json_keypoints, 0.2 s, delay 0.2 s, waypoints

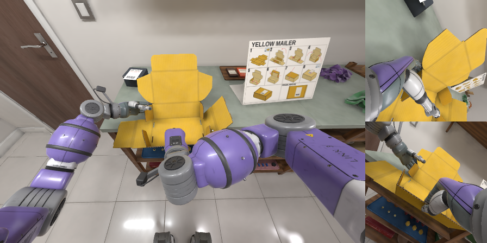R 387 37 908, 31 3 -95, 95 9 31, 0, tips 14 39 124, 17 52 126, 4 53 124, -13 51 122. L 559 131 943, -1 -100 -4, -80 -2 61, 96, tips 15 18 120, 21 -112 120, 4 -113 122, -12 -113 119. Base. Head 0 50. Camera 161 0 1316, 64 0 -77, 0 -100 0
{"right": {"points": [350.1, 34.0, 1022.0, 377.4, 36.3, 904.8, 396.3, 38.0, 910.9], "thumb": [14.3, 39.3, 124.2], "index": [17.0, 51.9, 125.6], "middle": [3.7, 52.5, 123.9], "ring": [-12.8, 51.4, 122.1]}, "left": {"points": [560.3, 250.9, 948.6, 513.0, 129.9, 978.6, 605.3, 132.1, 908.4], "thumb": [15.1, 18.0, 119.9], "index": [21.2, -112.5, 120.5], "middle": [4.0, -112.8, 121.9], "ring": [-12.3, -113.2, 118.5]}, "base": [0.0, 0.0, 0.000], "head": [0.000, 0.874]}

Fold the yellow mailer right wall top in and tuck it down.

{"right": {"points": [375.5, 33.2, 1023.1, 402.4, 35.4, 905.7, 421.3, 37.0, 911.8], "thumb": [17.3, 64.3, 113.2], "index": [19.7, 34.7, 118.3], "middle": [4.1, 47.9, 121.6], "ring": [-11.9, 46.8, 120.2]}, "left": {"points": [577.0, 243.3, 946.9, 529.5, 122.4, 976.6, 622.1, 124.5, 906.8], "thumb": [14.9, 17.9, 119.9], "index": [21.2, -112.5, 120.4], "middle": [4.1, -112.5, 121.5], "ring": [-12.2, -113.4, 118.4]}, "base": [0.3, 0.2, 0.000], "head": [-0.005, 0.871]}
